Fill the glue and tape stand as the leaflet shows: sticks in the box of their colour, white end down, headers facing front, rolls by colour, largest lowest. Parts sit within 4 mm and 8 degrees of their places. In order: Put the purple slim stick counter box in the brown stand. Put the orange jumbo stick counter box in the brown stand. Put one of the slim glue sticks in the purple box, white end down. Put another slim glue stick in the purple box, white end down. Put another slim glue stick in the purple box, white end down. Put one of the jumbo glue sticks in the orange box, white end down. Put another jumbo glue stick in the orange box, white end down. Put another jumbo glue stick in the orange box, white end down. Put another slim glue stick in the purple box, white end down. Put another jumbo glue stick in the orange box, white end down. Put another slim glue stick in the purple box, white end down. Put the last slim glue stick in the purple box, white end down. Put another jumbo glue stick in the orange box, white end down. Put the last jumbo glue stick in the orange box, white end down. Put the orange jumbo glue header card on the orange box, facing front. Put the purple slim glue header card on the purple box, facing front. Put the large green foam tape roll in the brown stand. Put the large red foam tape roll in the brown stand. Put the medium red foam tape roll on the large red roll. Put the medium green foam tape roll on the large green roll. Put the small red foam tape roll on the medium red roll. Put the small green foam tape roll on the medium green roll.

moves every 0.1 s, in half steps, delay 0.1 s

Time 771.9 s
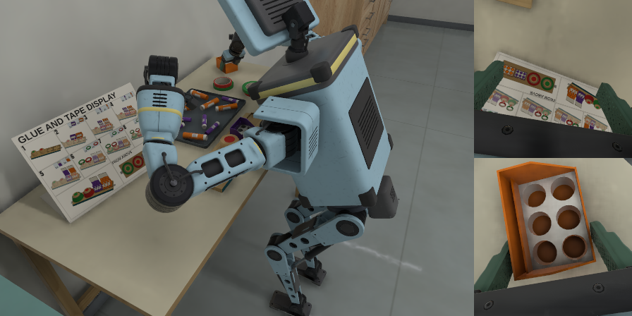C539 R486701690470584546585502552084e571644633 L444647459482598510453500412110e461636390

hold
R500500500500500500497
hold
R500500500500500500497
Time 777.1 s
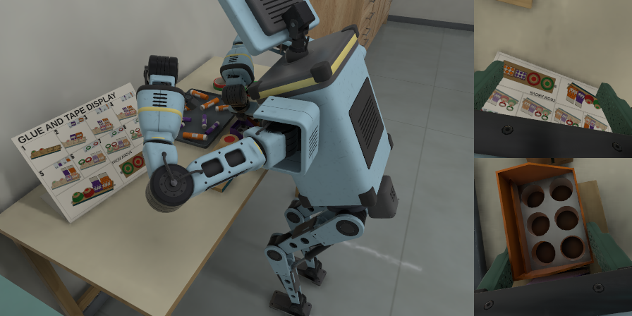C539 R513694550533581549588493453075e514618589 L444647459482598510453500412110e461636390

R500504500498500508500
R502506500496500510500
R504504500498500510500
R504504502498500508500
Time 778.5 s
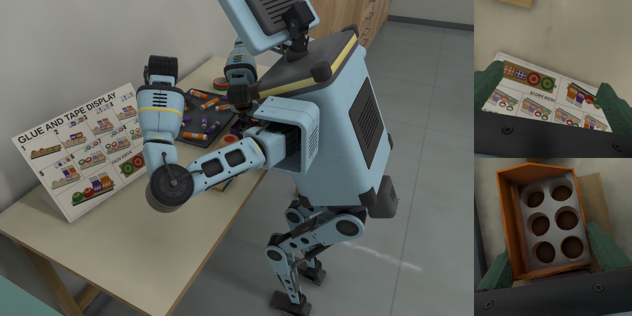C539 R514697550526584548589500453075e515618590 L444647459482598510453500412110e461636390

hold
hold
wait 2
R500480502
R500460502e512468503
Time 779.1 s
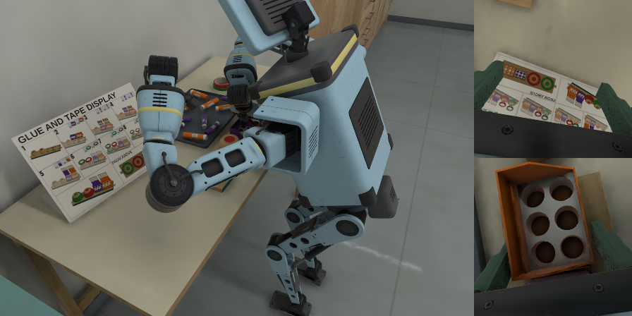C539 R514697550526584548588499453085e515618590 L444647459482598510453500412110e461636390

R500442500
R498430500
R482422507494500504500
R467422514486500507500
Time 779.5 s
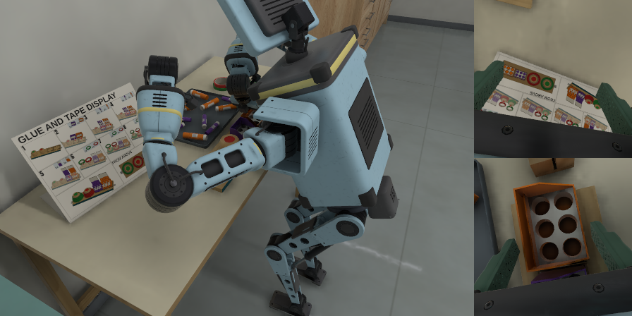C539 R514685550525584548589500454085e518610592 L444647459482598510453500412110e460636390

R455430520480502509500
R451442522478500511500e544480544
R459458518482500509500e533484530
R471472511488500507500e519492515
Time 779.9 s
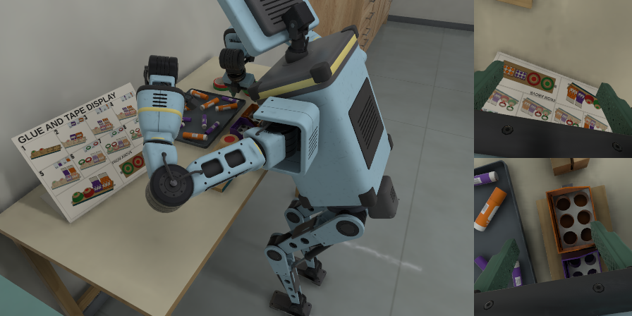C539 R505669554519592535589499454085e528604601 L444647459482598510453500412110e460636390

R484488505e508500510
hold
R500500500
hold
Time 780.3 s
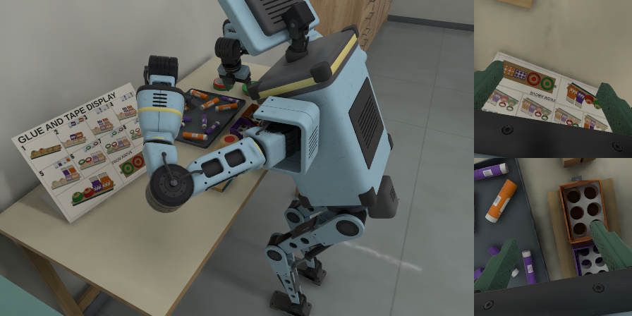C539 R501666555516594530589500454085e530603603 L444647459482598510453500412110e461636390

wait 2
R500494500500500502500e496514506 L500494500
R500478498e491530512 L502478500e502482500
R500462500e489530513 L502460500500500502500e504466500
R500450500500502502500e492518506 L500450500e506456502
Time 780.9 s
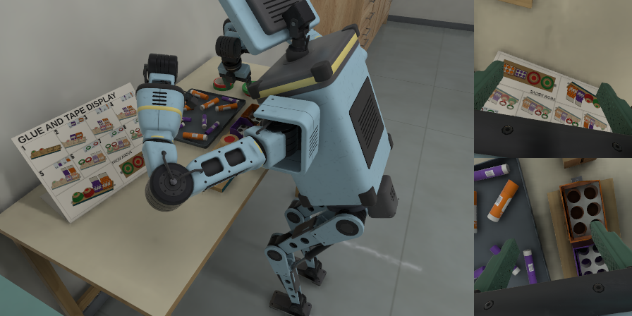C539 R501663555515594531589501454085e530606605 L444645459482598510453500412110e461634390

R502448500e496508502 L500448500e506454502
R502454500e498504496 L500454500500500500500e508456500
R500468500e502500494 L500468500e512460495
R498488500500500498500e504500494 L498488500500500498500e510476496
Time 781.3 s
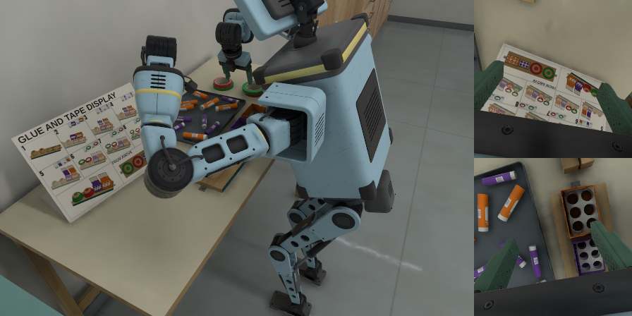C539 R501652555515594531588502453085e529608605 L444633459480598510453500412110e462624390

R498504500 L498502500
R500506500500500498500
L500500500498500500500
L500496500
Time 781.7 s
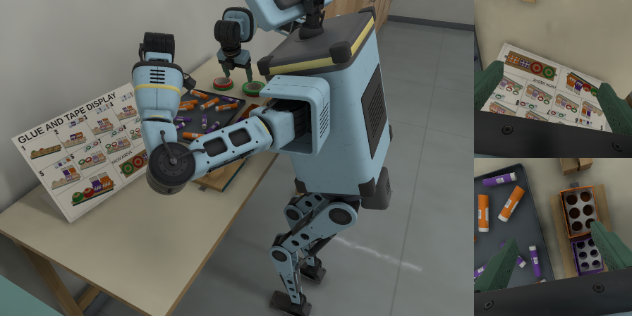C539 R501651555516594531588500453085e529609605 L444633459482598510453500412110e463621390

hold
B499501499
B499504496
B498508492
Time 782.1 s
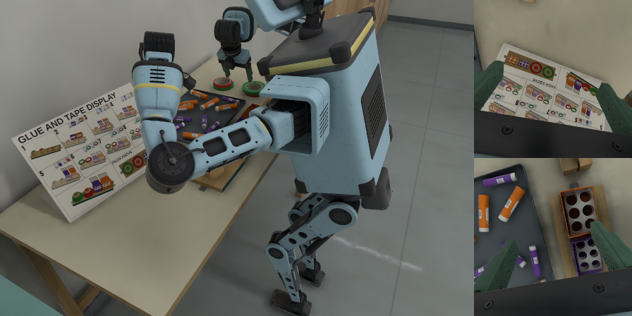C539 R501651555516594531588500453085e529608604 L444632459482598509453499412110e463621390

B497512488
B497516483
B496520479
B495524476
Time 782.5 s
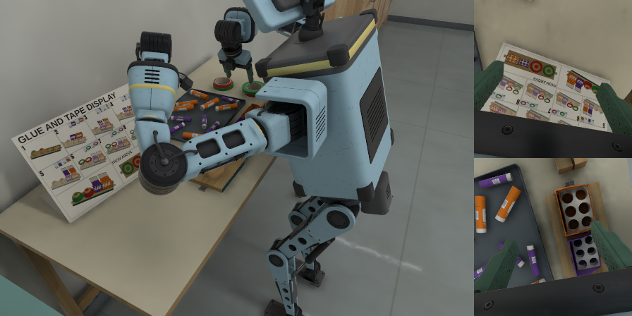C539 R502651553517594530587500450085e532608601 L442632459482598510450499413110e458621389

B494527473
B494530470
B494532468
B494534465
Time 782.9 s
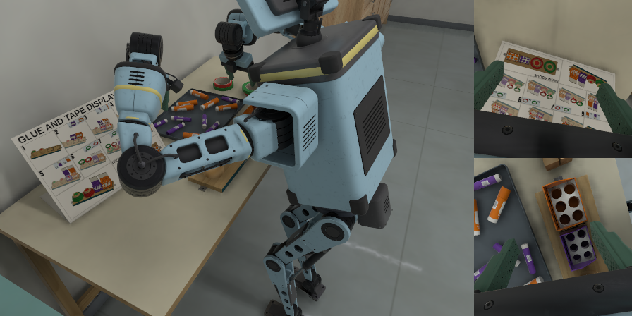C539 R505651547519594529582500443085e538608592 L436632458483598511443499418110e447621387

B493535463
B492537462
B492538462
B493538462
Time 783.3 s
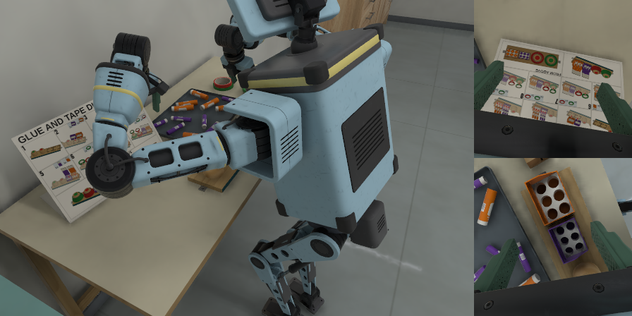C539 R507651539522594526575500434085e545608580 L429632458484598513434499425110e431621387

R498500500 B493537462
B493536463
B493535464
B493534465
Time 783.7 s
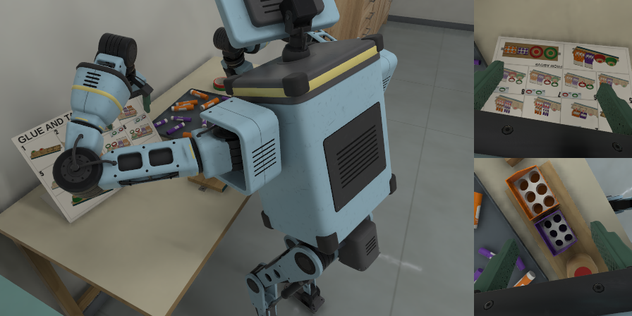C539 R507651530525594523567500426085e551608567 L421632459486598515426499433110e415621388

B494532467
B494529470
B495526474
B495523477
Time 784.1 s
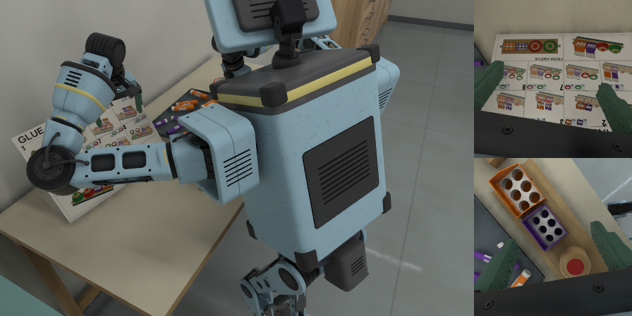C539 R508651522528594521559500420085e554608555 L414632460487598516419500441110e401621390

B496520480
B497516484
B497512488
B498507492
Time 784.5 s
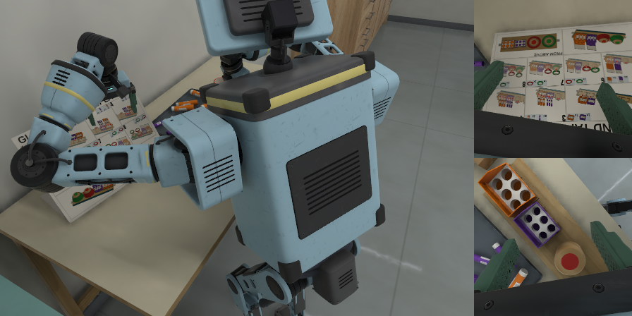C539 R507651518529594519554500416085e556608547 L410632462488598517416500446110e393621393

hold
hold
hold
hold
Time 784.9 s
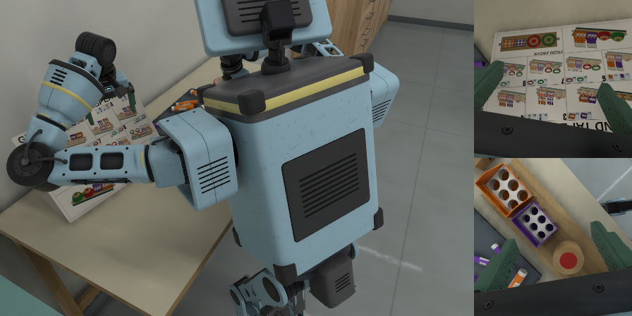C539 R507651517529594519553500415085e556608545 L410632462489598517415499447110e391621393

hold
hold
hold
R500500510502506502497e504494500
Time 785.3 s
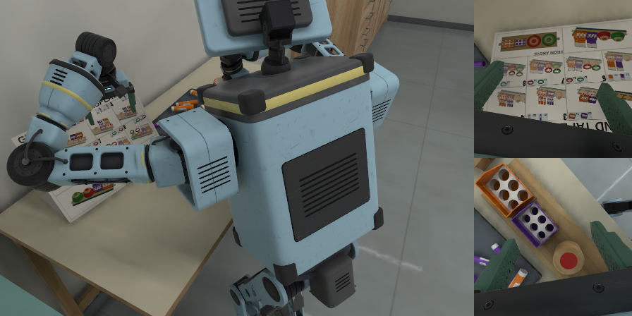C539 R507651517529594519553500415085e556608545 L410632462489598517415499447110e391621393

R499500520506514504500e514480501
R499500530508522506497e518470499
R498500536510528506500e520466499
R496500542512532507497e520456495
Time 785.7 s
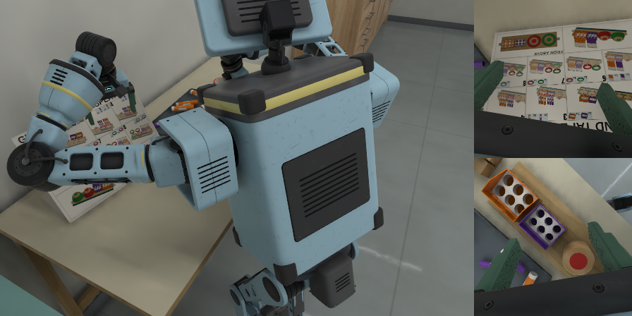C539 R507651521529594519544505411079e559605545 L410632462489598517415499447110e391621393

R496502542512534509500e518450491
R496498540512534509497e515446487
R496500536512534509500e509450486
R492498536514534509497e505460486
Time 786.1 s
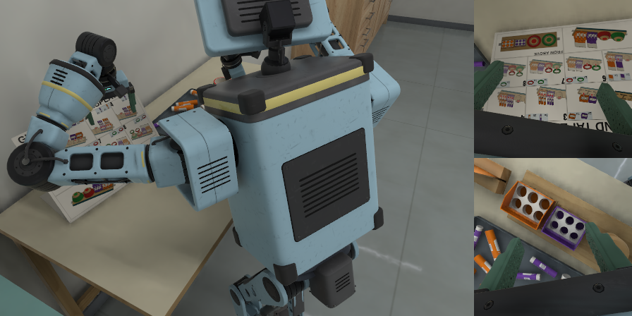C539 R506651530528594520520515403073e562594544 L410632462489598517415499447110e391621393

R492502534512534509500e498482492
R489500531512534509497e498492496
R489500529512534509500e496494496
R487500527513532511497
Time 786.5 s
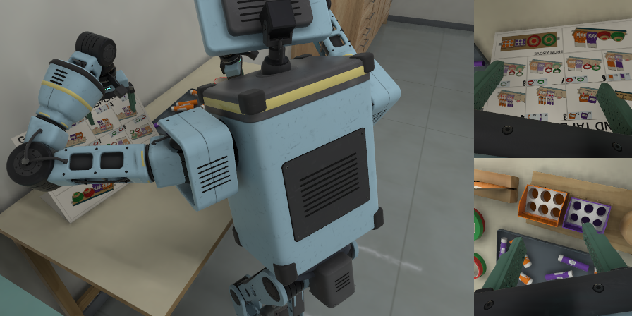C539 R504651537527594522492525404067e563589542 L410632462489598517415499447110e391621393

R487498525513534511500
R487498523513534511497
R485502521512534509500
R485502519512534509497
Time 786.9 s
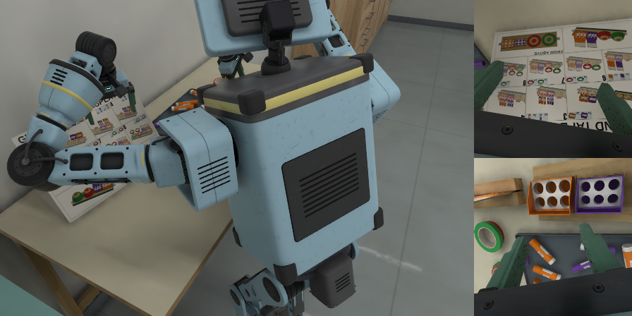C539 R502650543526594524465532412061e562588541 L410632462489598517415499447110e391621393

R483500517513534511500
R483500515513532511497
R482500511513532511500
R480502509511534512497e486494493
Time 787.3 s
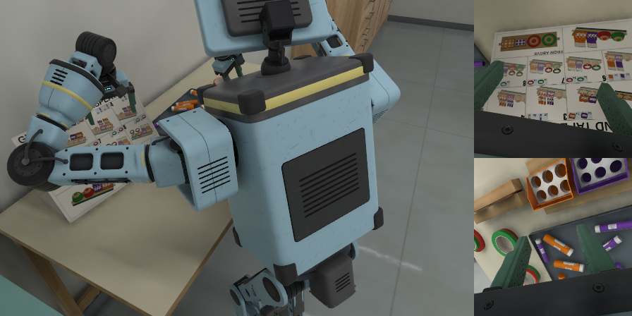C539 R498651547525593526441536427055e559589540 L410632462489598517415499447110e391621393

R478504509511534512500
R476506507513534511497
R478512505511534512500
R478514503511534512497
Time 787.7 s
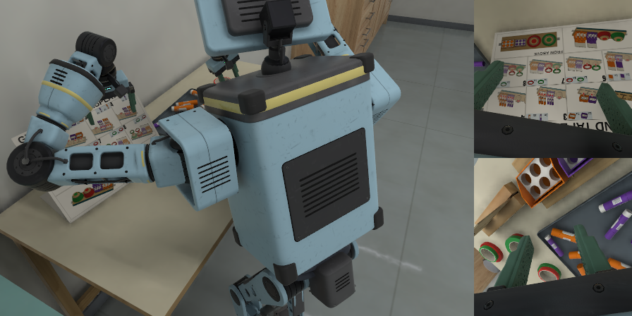C539 R493651549524593527422535449049e555588539 L410632462489598517415499447110e391621393

R476518501513534511500
R474522497513532513497
R474526497511532514500e476504491
R474530493511534514497e474514493
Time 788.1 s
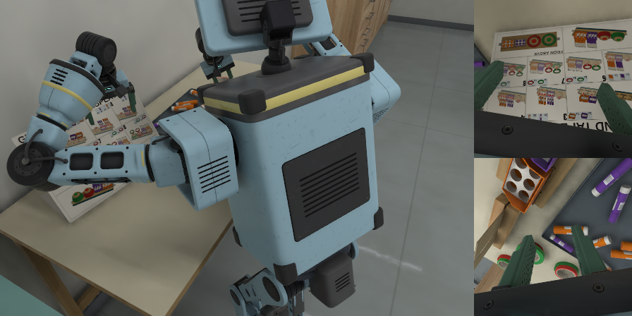C539 R488655549523593529408531474043e550591538 L410632462489598517415499447110e391621393

R472534491511534514500e474526497
R469542489511534514497
R469546487511534514500
R467554484511532514497
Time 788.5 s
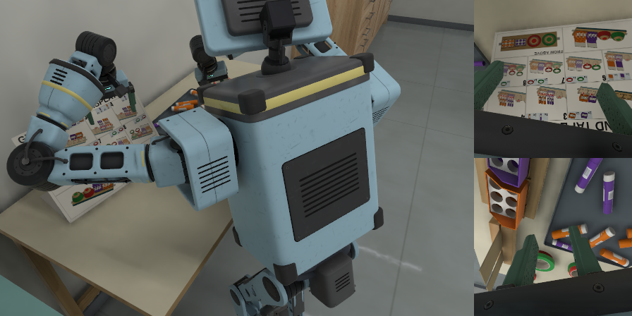C539 R482663548522593531403522502037e543595536 L410632462489598517415499447110e391621393

R465558480511532514500
R465566476509534514497
R463570474509534514500e457540480
R465570474511530514500e457536476
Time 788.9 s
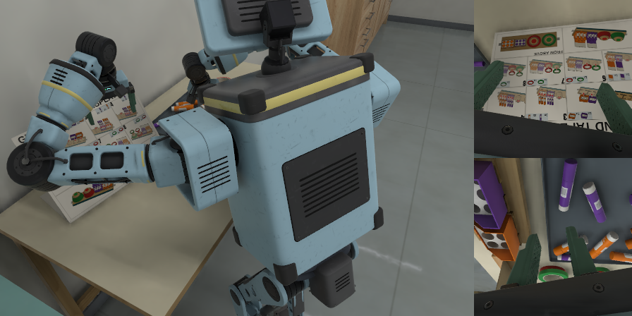C539 R474676543521592532405512528031e535603534 L410632462489598517415499447110e391621393

R469566473509526514500
R475550479506520510500
R485534489504514506500
R492516494502508504500
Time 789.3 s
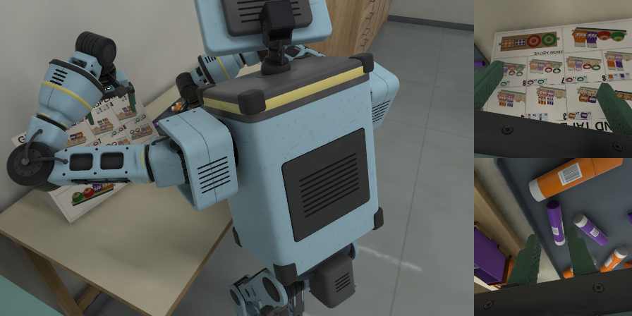C539 R467690538520592534412502548031e526612529 L410632462489598517415499447110e391621393

hold
hold
hold
R507512512
